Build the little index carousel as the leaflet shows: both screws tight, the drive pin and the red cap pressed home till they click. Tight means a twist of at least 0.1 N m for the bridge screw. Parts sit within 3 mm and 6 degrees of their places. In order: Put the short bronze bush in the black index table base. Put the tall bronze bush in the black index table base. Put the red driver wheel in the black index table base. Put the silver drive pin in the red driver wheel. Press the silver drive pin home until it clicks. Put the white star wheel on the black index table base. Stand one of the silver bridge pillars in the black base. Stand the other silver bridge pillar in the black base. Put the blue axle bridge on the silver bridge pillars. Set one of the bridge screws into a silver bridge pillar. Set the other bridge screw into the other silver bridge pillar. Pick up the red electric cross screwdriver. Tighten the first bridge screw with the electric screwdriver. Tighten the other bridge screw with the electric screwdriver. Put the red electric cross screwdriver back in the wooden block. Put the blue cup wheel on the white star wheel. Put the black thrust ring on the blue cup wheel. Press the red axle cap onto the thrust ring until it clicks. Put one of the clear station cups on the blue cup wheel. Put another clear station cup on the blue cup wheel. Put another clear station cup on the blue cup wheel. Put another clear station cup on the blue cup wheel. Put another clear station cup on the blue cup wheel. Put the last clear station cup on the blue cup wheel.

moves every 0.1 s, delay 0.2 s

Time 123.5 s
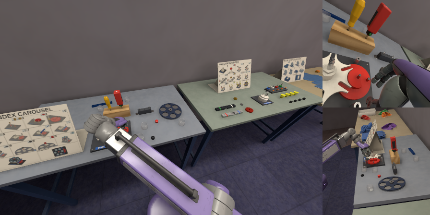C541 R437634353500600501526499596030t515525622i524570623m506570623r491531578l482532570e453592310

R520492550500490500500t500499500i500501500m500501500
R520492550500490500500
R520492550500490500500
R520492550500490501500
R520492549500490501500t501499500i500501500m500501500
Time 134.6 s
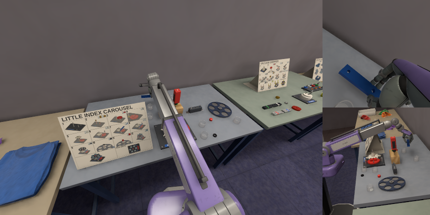C542 R483630439500600497491503600020t515529622i523564623m507564623r492528565l483531556e498585390

R523456484499519500500
R522457484500518500500
R522458483500517499500
R521461484499516499500
R519464486499515499500
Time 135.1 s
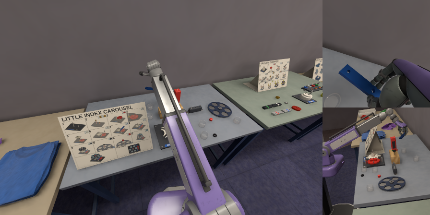C542 R494608431498600497524504597020t515529622i523564623m507564623r492528565l483531556e500567382

R513474491500511500500
R509483494500507500500
R505492497
hold
hold
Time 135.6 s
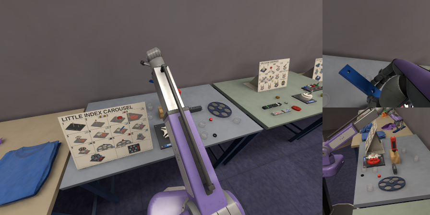C542 R502593425498600497545504589020t515529622i523564623m507564623r492528565l483531556e501554379

B499500500
B492498500
B478496500
B463493500
B453491500
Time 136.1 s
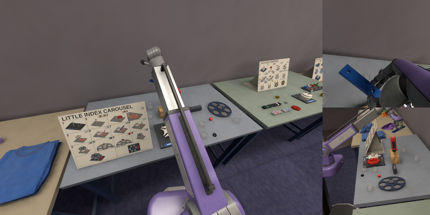C542 R497596419498600496544504590020t515529622i523564623m507564623r492528565l483531556e497556374

B447490500
B448491500
B453492500
B464493500
R501500501500501500500 B477495500
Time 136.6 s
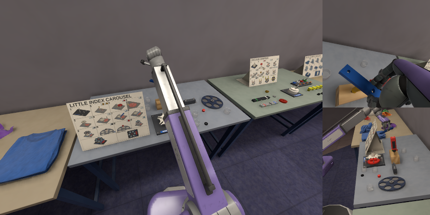C542 R502592419498600497545504589020t515529622i523564623m507564623r492528565l483531556e501553375

hold
hold
hold
hold
hold
